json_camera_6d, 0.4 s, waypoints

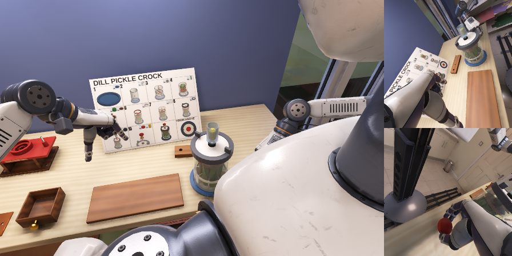R 262 148 712, 3 78 63, -75 43 -50, 35, tips 15 22 124, 25 71 125, 6 72 125, -10 40 59, -21 40 53. L -235 51 586, 2 78 63, -70 47 -54, 69, tips 15 12 123, 15 -101 125, 7 -43 74, -10 -40 66, -22 -39 59. Base. Camera 621, -2 -78 -63
{"right": {"position": [0.262, 0.148, 0.712], "rotation": [0.655, 0.461, -0.598, -0.755, 0.429, -0.496], "gripper": 0.035, "thumb": [0.015, 0.022, 0.124], "index": [0.025, 0.071, 0.125], "middle": [0.006, 0.072, 0.125], "ring": [-0.010, 0.040, 0.059], "little": [-0.021, 0.040, 0.053]}, "left": {"position": [-0.235, 0.051, 0.586], "rotation": [0.715, 0.428, -0.553, -0.698, 0.465, -0.544], "gripper": 0.069, "thumb": [0.015, 0.012, 0.123], "index": [0.015, -0.101, 0.125], "middle": [0.007, -0.043, 0.074], "ring": [-0.010, -0.040, 0.066], "little": [-0.022, -0.039, 0.059]}, "base": [0.000, 0.000, 0.000]}

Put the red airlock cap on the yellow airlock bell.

{"right": {"position": [0.201, 0.067, 0.649], "rotation": [0.656, 0.460, -0.598, -0.754, 0.430, -0.496], "gripper": 0.020, "thumb": [0.018, 0.055, 0.113], "index": [0.022, 0.053, 0.120], "middle": [0.005, 0.055, 0.119], "ring": [-0.010, 0.042, 0.057], "little": [-0.021, 0.042, 0.051]}, "left": {"position": [-0.235, 0.052, 0.586], "rotation": [0.715, 0.427, -0.553, -0.698, 0.465, -0.544], "gripper": 0.070, "thumb": [0.015, 0.011, 0.123], "index": [0.016, -0.105, 0.124], "middle": [0.007, -0.044, 0.073], "ring": [-0.010, -0.040, 0.066], "little": [-0.021, -0.039, 0.059]}, "base": [0.000, 0.000, 0.000]}
